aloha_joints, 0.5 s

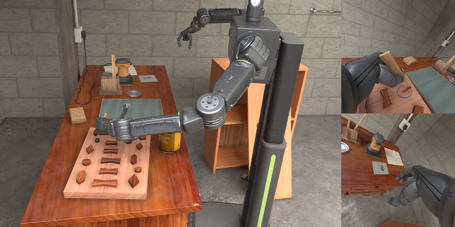R joints 82 116 -82 134 65 -62 51, 344 -469 229, 0 0 -100, 90 -44 0, 50, tips 13 8 105, 20 70 105, 6 71 106, -9 34 55, -18 33 50. L joints 40 54 -46 61 139 -49 -17, 594 312 113, 0 -89 -46, -100 1 -2, 0, tips 12 -30 104, 20 -41 105, 5 -44 105, -9 -36 47, -18 -35 43. Torso joints 865. Base. Camera 281 1426 720, 6 -90 -44, -100 -9 4
[0.704, 0.938, -0.810, 1.070, 2.430, -0.853, -0.295, 0.00, 0.012, -0.030, 0.104, 0.020, -0.041, 0.105, 0.005, -0.044, 0.105, -0.009, -0.036, 0.047, -0.018, -0.035, 0.043, 1.439, 2.029, -1.438, 2.331, 1.137, -1.086, 0.887, 0.62, 0.013, 0.008, 0.105, 0.020, 0.070, 0.105, 0.006, 0.071, 0.106, -0.009, 0.034, 0.055, -0.018, 0.033, 0.050, 0.865, 0.000, 0.000, 0.000]

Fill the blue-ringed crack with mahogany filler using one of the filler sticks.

[0.722, 0.917, -0.768, 0.905, 2.439, -0.987, -0.373, 0.00, 0.015, -0.047, 0.097, 0.019, -0.036, 0.103, 0.005, -0.037, 0.102, -0.009, -0.035, 0.047, -0.018, -0.035, 0.042, 1.439, 2.029, -1.438, 2.331, 1.137, -1.085, 0.886, 0.62, 0.013, 0.008, 0.105, 0.020, 0.070, 0.105, 0.006, 0.071, 0.106, -0.009, 0.034, 0.055, -0.018, 0.033, 0.049, 0.865, 0.000, 0.000, 0.000]
